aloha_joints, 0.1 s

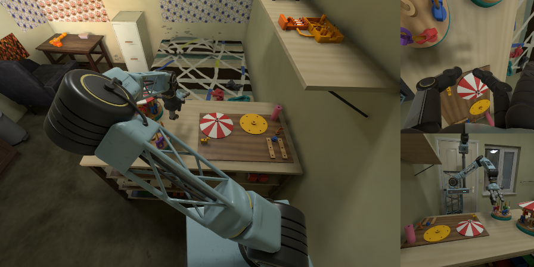R joints -69 53 -61 104 54 42 5, 723 272 192, 27 -9 -96, 90 -32 29, 23, tips 0 -24 176, 30 123 158, 0 22 178, -30 125 157. Torso joints 533. Camera 15 198 897, 61 -5 -79, -8 -100 0
[-1.198, 0.929, -1.066, 1.811, 0.934, 0.734, 0.091, 0.15, 0.000, -0.024, 0.176, 0.030, 0.123, 0.158, 0.000, 0.022, 0.178, -0.030, 0.125, 0.157, 0.533]

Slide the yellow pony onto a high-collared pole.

[-1.122, 0.829, -0.964, 1.922, 0.984, 0.597, -0.231, 0.15, 0.000, -0.024, 0.176, 0.030, 0.125, 0.157, 0.000, 0.022, 0.178, -0.030, 0.125, 0.157, 0.533]
